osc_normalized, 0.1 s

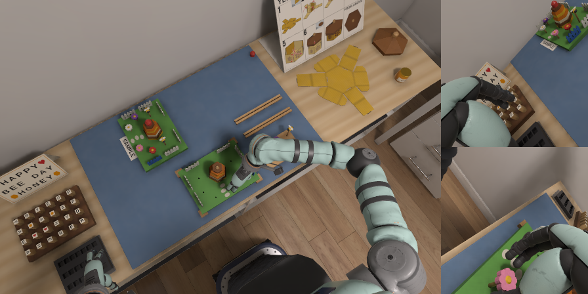R 459 -90 64, 4 -1 -100, -16 99 -2, 40, tips 13 13 105, 20 66 106, 6 65 106. L 418 353 251, 0 0 -100, -100 0 0, 81, tips 13 10 103, 18 -89 104, 3 -89 105. Base. Camera 304 80 1098, 27 -17 -95, -52 -85 0

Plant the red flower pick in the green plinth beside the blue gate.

[0.000, 0.000, 0.000, 0.000, 0.000, 0.000, 0.01, 0.000, 0.000, 0.000, 0.000, 0.000, 0.000, 0.000, 0.000, 0.000, 0.000, 0.000, 0.000, 0.000, 0.000, 0.000, -1.00, 0.000, 0.000, 0.000, 0.000, 0.000, 0.000, 0.000, 0.000, 0.000, 0.000, 0.000, 0.000]
